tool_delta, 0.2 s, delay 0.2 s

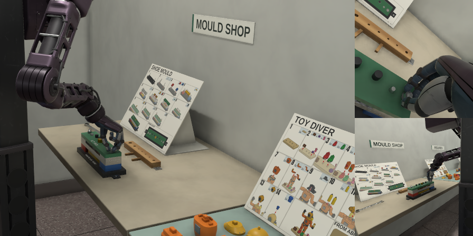R -189 506 1442, 0 100 0, 95 0 33, 5, tips 14 30 105, 21 50 105, 5 46 105, -9 36 47, -18 35 43. Base. Camera 594, 1 27 96, 100 -4 0

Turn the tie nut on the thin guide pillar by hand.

R501500497500500478507t499495500i499504500m500505500r500500500l500500500
